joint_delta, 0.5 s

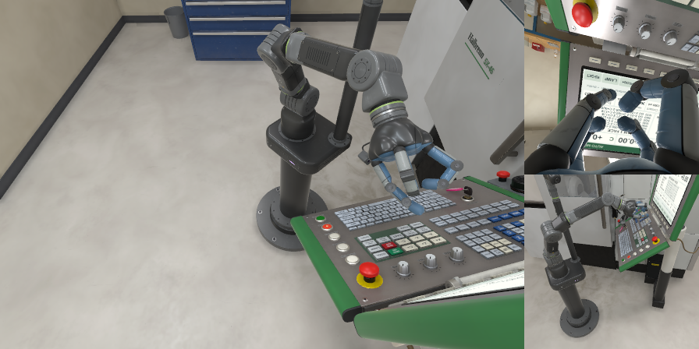R joints -6 29 83 69 126 -43 149, 364 589 1315, 43 80 -42, -63 60 49, 8, tips 0 -1 147, 23 0 108, 0 23 109, -23 0 108. Camera 708 615 1744, -37 -47 -80, -75 66 -4

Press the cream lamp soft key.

R502499503498503496498521t500474507i512500521m500511521r488500521
